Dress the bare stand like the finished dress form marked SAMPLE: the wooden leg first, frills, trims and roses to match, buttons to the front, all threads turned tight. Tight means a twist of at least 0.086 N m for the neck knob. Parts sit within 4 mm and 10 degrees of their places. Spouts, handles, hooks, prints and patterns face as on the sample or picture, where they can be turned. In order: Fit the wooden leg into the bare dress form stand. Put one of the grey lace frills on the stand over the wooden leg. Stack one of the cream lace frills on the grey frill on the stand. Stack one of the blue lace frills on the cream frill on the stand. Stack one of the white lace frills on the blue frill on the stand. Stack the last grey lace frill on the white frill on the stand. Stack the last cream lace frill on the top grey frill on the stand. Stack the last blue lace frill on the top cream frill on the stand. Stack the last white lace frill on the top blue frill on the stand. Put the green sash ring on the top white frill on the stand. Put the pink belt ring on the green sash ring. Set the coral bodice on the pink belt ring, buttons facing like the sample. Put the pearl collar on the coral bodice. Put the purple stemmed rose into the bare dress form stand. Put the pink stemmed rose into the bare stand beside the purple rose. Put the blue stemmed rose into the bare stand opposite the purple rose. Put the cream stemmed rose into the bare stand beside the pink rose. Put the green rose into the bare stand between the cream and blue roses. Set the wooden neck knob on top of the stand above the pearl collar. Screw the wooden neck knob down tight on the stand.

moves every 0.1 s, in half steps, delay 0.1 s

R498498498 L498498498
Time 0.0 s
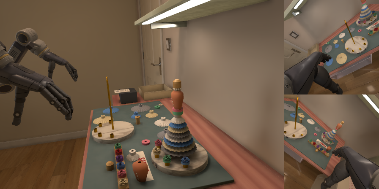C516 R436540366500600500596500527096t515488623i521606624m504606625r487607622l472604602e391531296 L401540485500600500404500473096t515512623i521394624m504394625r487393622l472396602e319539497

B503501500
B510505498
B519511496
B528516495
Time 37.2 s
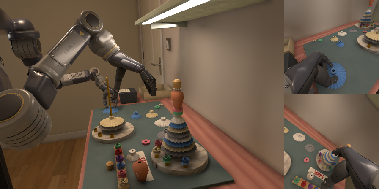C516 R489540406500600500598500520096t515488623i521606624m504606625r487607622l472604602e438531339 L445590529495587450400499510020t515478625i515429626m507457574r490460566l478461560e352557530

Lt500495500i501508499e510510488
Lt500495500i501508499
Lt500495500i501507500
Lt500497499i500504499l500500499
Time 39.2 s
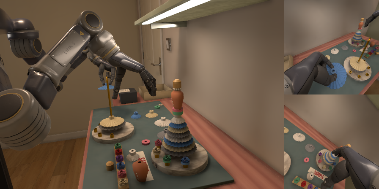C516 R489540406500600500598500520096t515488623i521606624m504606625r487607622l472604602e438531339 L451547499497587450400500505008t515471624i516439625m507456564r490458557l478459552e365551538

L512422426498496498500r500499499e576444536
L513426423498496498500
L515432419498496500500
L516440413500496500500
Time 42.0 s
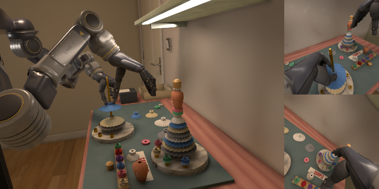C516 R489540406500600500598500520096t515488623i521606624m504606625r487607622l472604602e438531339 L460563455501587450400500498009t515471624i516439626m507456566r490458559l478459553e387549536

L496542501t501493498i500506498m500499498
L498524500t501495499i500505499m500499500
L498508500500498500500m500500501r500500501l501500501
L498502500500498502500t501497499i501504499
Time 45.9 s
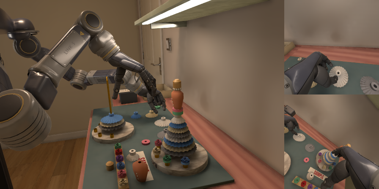C516 R489540406500600500598500520096t515488623i521606624m504606625r487607622l472604602e438531339 L514582478531587461422500437020t515478624i515428626m507457574r490460566l479461559e409547522

hold
L501512494
L506524487
L508528485
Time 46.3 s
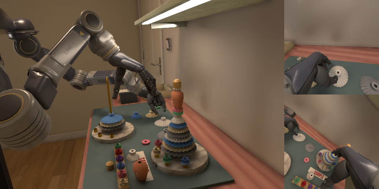C516 R489540406500600500598500520096t515488623i521606624m504606625r487607622l472604602e438531339 L514584478531587461422500438020t515478624i515428626m507457574r490460566l479461559e409548522

L508526487
L507524489500498500500
L503520492t499496500i500506500
L501510496t499495500
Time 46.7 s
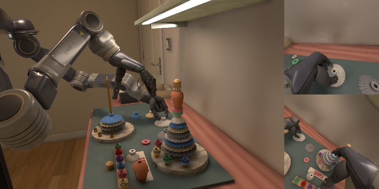C516 R489540406500600500598500520096t515488623i521606624m504606625r487607622l472604602e438531339 L516590475531587461422500437020t515478624i515428626m507457574r490460566l479461559e410549518

Lt500495500i500507500
Lt500496500i500507500
Lt500496500i501507500
Lt500499500i501507500
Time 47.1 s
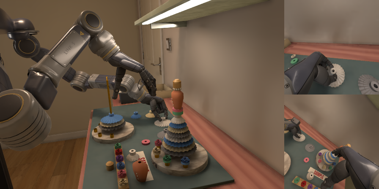C516 R489540406500600500598500520096t515488623i521606624m504606625r487607622l472604602e438531339 L516591474532587461422500437011t515472624i515436626m507457574r490460566l479461559e411549517

Lt500501500i501508499
Lt501495499i501507498
L498496500t501488497i501508497m500500498r500500498l500500498
L496484501500502500500t501487497m500500497r500500497e507490507
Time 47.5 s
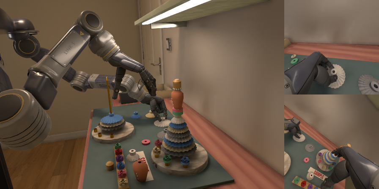C516 R489540406500600500598500520096t515488623i521606624m504606625r487607622l472604602e438531339 L516591474532587461422500437010t515474625i516441626m507457574r490460566l479461559e411549517

L496470501t501492498i501505498m500500497r500500497l500500497e508486511
L490454497500506500500t501494499m500500497r500500497e504486516
L479440495500510500500m500500497r500500497l500500498e499486520
L467428493500512500500m500500497r500499498l500499498e494486527
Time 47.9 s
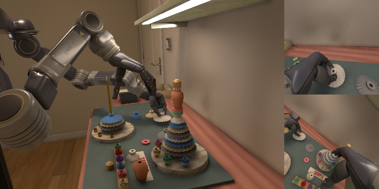C516 R489540406500600500598500520096t515488623i521606624m504606625r487607622l472604602e438531339 L515583474530587460420500439009t515472624i516439626m507456570r490460562l479461556e411547520

L456418490500516500500t501493498e492484529
L450414489500518500500m500500498r499499499e492482529
L448414487500518500500t501492498i501508498r499499499l500500499e494478529
L448416487500520500500t501491498i501509497m500499498r500499498l500499498e498476529
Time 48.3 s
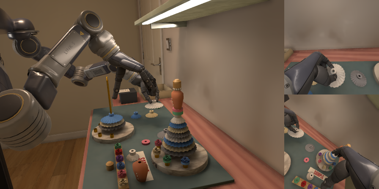C516 R489540406500600500598500520096t515488623i521606624m504606625r487607622l472604602e438531339 L505565472526587457414501449009t515472624i516439626m507456567r490459560l478460554e409544526

L448416487500520500500t501490498i501510497m500499498r500499498e500474526
L445416485500518500500t502489497i502511496m500499497r500499498l500499498e503470524
L445416485500520500500t502487497i502512496r500499498e507466521
L445416485500520502500e509464521
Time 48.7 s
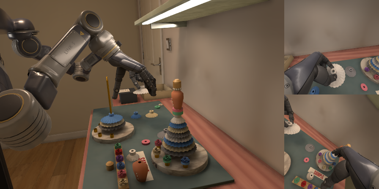C516 R489540406500600500598500520096t515488623i521606624m504606625r487607622l472604602e438531339 L493547468520587455407501462009t515471624i516440626m507455564r490458557l478458552e409538532

L443418484498520502500e510462517
L441422480498522500500t502488497m500500499e510464515
L436426479500522500500e512466512
L432436473500520500500e511470509
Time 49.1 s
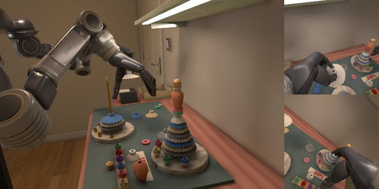C516 R489540406500600500598500520096t515488623i521606624m504606625r487607622l472604602e438531339 L481529464512587452403501477009t515471624i516440626m507455563r490457556l478458551e410530537

L427452468500520502500e509478505
L431478467498520502500e502494502
L437502468498518500500e494510499
L454514474500512500500t501490497i501510497r500500499l500500499
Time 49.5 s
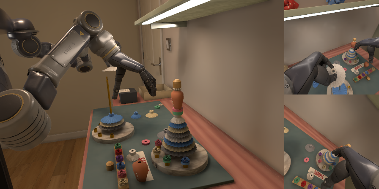C516 R489540406500600500598500520096t515488623i521606624m504606625r487607622l472604602e438531339 L465521458504587451400500492009t515471624i516440626m507455563r490457556l478458551e412525538

L469518482500508500500t501493498i501506498l501500500
L484512490500506500500t501494499i501505499m500501502r500500501l501501501
Lm500501503r500501502l501501502
Lr500501502
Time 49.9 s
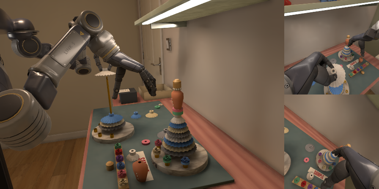C516 R489540406500600500598500520096t515488623i521606624m504606625r487607622l472604602e438531339 L460524454502587451400500498009t515471624i516439626m507456564r490457557l478459552e410529538

Lt501495499i500507498m500500502r500501502
hold
Ri499500500m500493500r500499500
Ri497500500m500467494r500480501l501492504
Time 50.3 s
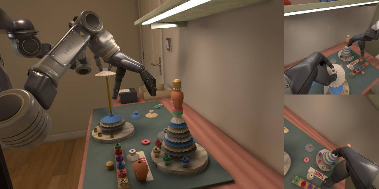C516 R489540406500600500598500520096t515488623i521606624m504606625r487607622l472604602e438531339 L460524454501587451400500498009t515471624i515439626m507456566r490459559l479459553e410529538

Ri495500500m501445473r501448487l503463506
Rm502451457r502438457l507439486
Ri497500500m502474462r502461448l506448460
Rm501493480r502488463l504476456
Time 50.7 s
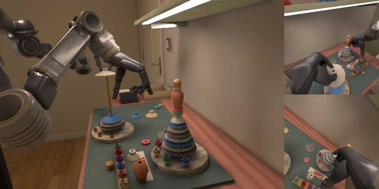C516 R489540406500600500598500520073t515488623i516604624m505547590r489543592l477550599e438531339 L460524454502587451400500498009t515471624i515439626m507456566r490459559l479459553e410529538

Rm500498493r501499488l500497472
Rm500500495r500500498l500500492
R500502502t500504501i500492501m500500496r500500497l500501496 L496502501
R506512511504504499500t500512501i500484501 L498512500504500499500
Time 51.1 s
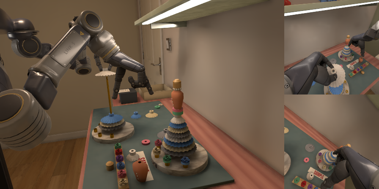C516 R489540406500600500598500520071t515488623i515605624m506544576r490540569l479538562e438531339 L460524454502587451400500498009t515471624i515439626m507456566r490459559l479459553e410529538

R513524520508506501500t500513501i500485501 L500522500508500499500
R518532528510508501500t500513500i500487500 L500526498508500499500
R520534529512510498500t500512500i500487500 L498526498
R523536531514510498500t500513500i500488500 L498526500502500500500
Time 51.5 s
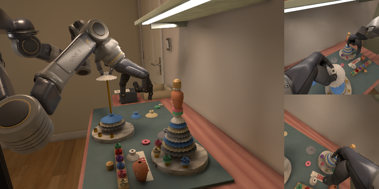C516 R492546411499600506599500515045t515504624i515585625m506544575r490540566l478539559e438535342 L460529454502589455400501498009t515471625i515439626m507456566r490459559l479459553e410530537

R523536531512510500500t500512500i500489500 L498526500
R522536529512510500500t500511500i500495500 L498542500e474526502
R524536529512510498500t500501500i500499500 L498562500e462538501
R524538527512510498500t500507499i501490498m500500499r500500499l500500499 L496576501e451550495
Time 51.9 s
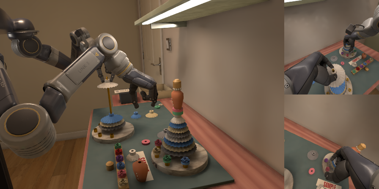C516 R498555418500599516600499507025t515518624i515573625m506544574r490540566l478539559e437541347 L460538454502589455400501498009t515471625i515439626m507456566r490459559l479459553e406535537

R524538527512508500500t500501500i500498500m501500500l501500500 L496586501e442556490
R526536527512508500500t500504500m500500501 L498590500e440554488
R526536527512510498500t501512498i501491498m500500499r500501499l500500499 L498588500t500494498i501507498l500500501e441546486
R528534526512510498500t500502500i500501500m499500500r500500501l500500501 L498574500i501506498
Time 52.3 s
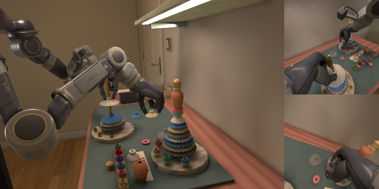C516 R504563425501597525600499500020t515522624i516570625m506543574r490540566l479539559e436545351 L460557455502589455400501498009t515471624i515439626m507456566r490459559l479459553e394546536

R528536526512510500500i499503501r500500501 L498558500
R528536526512510500500m500500501 L498540500t501494499
R526536527512508498500e501510518 L498526500
R524538525512510498500e500508516 L498512500
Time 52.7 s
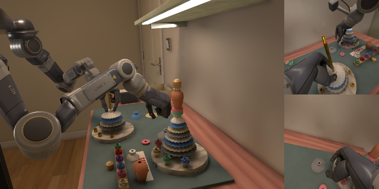C516 R511571431503594533600499492019t515523624i515571626m506543574r490540566l479539560e436548357 L460569455502589455400501498009t515472624i516439626m507456566r490459559l478459554e384553533

R521540523512510500500 L498502500500498502500t501495499i501504499
R515538522512508498500 Lt500498500i500501500
R508532517510506499500 L498500500500502500500t500501500i500499500
R503518510504504499500 L498500500500502498500t500502500i500498500
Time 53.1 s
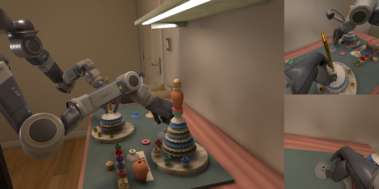C516 R516580437506591541599500486020t515523624i515571626m506543574r490540566l479539560e435551361 L460570455502589455400500497010t515472625i516438626m507456566r490459559l478459554e384554532

Lt500504500i500497500
Lt499504500i499496500
L498498498t500505500i499491500m500501503r500500502l500501502
R498498498 Lt500502500i499493500m500502504r500502503l501502503
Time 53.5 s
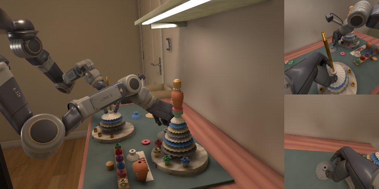C516 R516582437506591542599500485020t515523624i515571626m506543574r490540566l479539560e435552362 L460570455502589455400501498016t515476624i515434626m507456566r490459559l478459554e383554533

Lm500502504r500502503
R496498499 Lm499501503r500501503l501501502
R496496499 Ll500500502
Lm500499502r500500502
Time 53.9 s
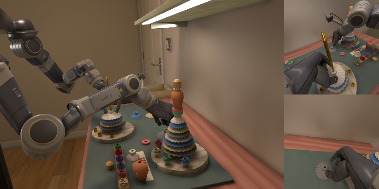C516 R516581437506591542599500485020t515523624i515571626m506543574r490540566l479539560e435552362 L460570455502589455400501498019t515478624i515428626m506458571r490460563l479461557e383554533

Lr500500502l500500501
Ll500500501
Lm500499502r500499501
R498506502 L497490505
R499518506 L497476510
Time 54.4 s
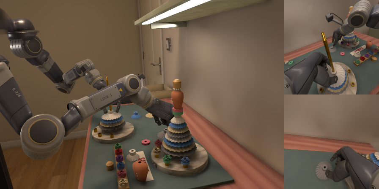C516 R516581437507591542599500485020t515523624i515571626m506543574r490540566l479539560e435552362 L460570455502589455400501498020t515478624i515428626m507457574r490460566l479461559e383554533

R498528512 L499464518500498500500
R498530514 L500456526500496500500e513478520
R500526512 L509466535500492500500e507480519
R499522510500498500500 L525486545500486500500e495490511
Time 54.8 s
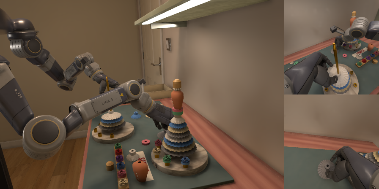C516 R516588440506591542599500485020t515523624i515571626m506543574r490540566l479539560e434553364 L461562460503589455400501495020t515478624i515428626m507457574r490460566l479461559e385550536

R499516506t500505500i500493500 L540508555498480500500e488500502
R498506502500502500500 L551524563498474498500e484508498
Rt500505500i500493499 L556532569498472498500
Rt500504500i501493499 L556534571498472498500
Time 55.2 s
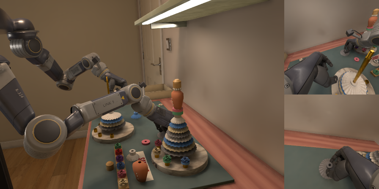C516 R517590441506591542599500485012t515527624i515565626m506543574r490540566l479539560e434553365 L471565473511589455402501479020t515478624i515428626m507457574r490460566l479461559e383550537

Rt500504500 L556532571498472498500
Rt499500500i499500500 L556528571498472498500e508502497
Rt500504499i500497499m500500499r500500499l500500499 L556526571498472500500e516496500
Rt501509497i501492497m500500497r500500497l500500497 L557524575498472500500e520496497
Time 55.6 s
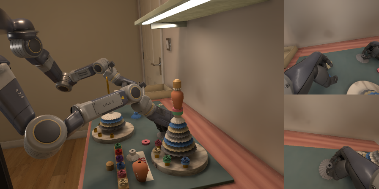C516 R517590441506591542599500485010t515528625i515563626m506543574r490540566l479539560e434554365 L484572489520588456409501459020t515478624i515428626m507457574r490460566l479461559e382552535

R498492498t501511497i502489497 L554526569498474498500e522498495
R498478498m500500497r500500497l501500497 L551528559500476498500e523498493
R494462499500496500500t500510497m500500497r500500497 L542528541500480498500e525500488
R488448502500490500500m500500497r500500497l501501498 L527528516500484498500e518504485
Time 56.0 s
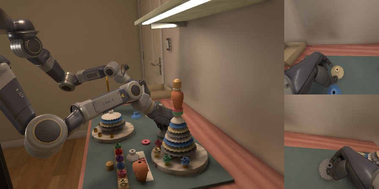C516 R516587441506591542599500485008t515530624i516561625m506544571r490540563l479540557e434553365 L497578503528587460418500442020t515478624i515428626m507457574r490460566l479461559e386551534

R476434501500486500500t500507498i500493498m500500497r500500497l500500498 L512520502500490498500
R462420503500482500500t500504500i500496499m500500497r500500497l500500498e513480480 L504508497
R454414506500482500500t500504499m500500497r500501498l500500498e517476479
R451414509500482502500t501506498i501494498l500501499e520474483
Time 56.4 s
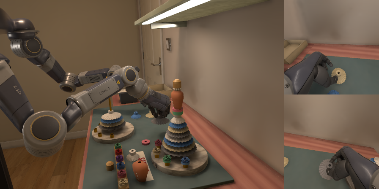C516 R510572442502591542600500496009t515529624i515561625m506544567r491540559l479540554e436550361 L500582505532586461422500438020t515478624i515428626m507457574r490460566l479461559e389552532

R451416509500480502500t501508498i501493498m500501498r499501499l500501499e520474487
R451416509500480500500t500509498i501492498m500501498r499501499l500501499e521472491
R449416509500482500500t500510498i501491497m500501498r500501498l500501498e523468495
R447416510500484502500t501511498i502490497e528464498
